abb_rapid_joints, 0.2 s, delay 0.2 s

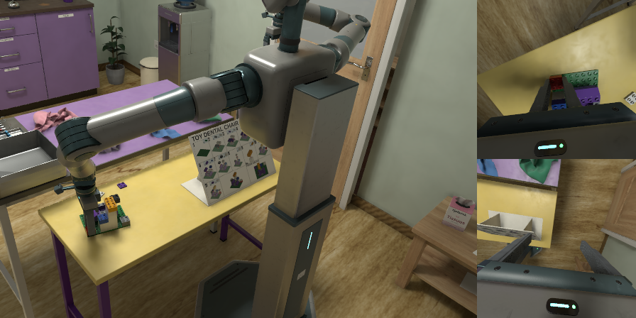R joints 106 76 -89 124 -78 101 -131, 444 -420 466, 0 0 -100, 0 -100 0, 128. L joints 59 75 -109 97 71 -44 108, 397 555 26, 0 0 -100, 97 -23 0, 30. Torso joints 823. Base. Camera -763 1055 1134, 57 -62 -54, -69 -72 9
T_ROB_R: MoveAbsJ [105.6,75.8,-89.5,123.6,-78.0,100.9,-131.0], vmax, fine, tool0;
T_ROB_R: g_MoveTo 128.0;
T_ROB_L: MoveAbsJ [59.1,74.9,-108.6,96.6,71.5,-43.7,107.8], vmax, fine, tool0;
T_ROB_L: g_MoveTo 30.4;
Set_torso [823.1];
Set_base [0.0,0.0,0.0];

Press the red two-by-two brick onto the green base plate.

T_ROB_R: MoveAbsJ [105.7,75.9,-89.5,123.7,-78.0,100.9,-131.0], vmax, fine, tool0;
T_ROB_L: MoveAbsJ [59.0,74.8,-108.6,96.5,71.5,-43.6,107.7], vmax, fine, tool0;
T_ROB_L: g_MoveTo 45.6;
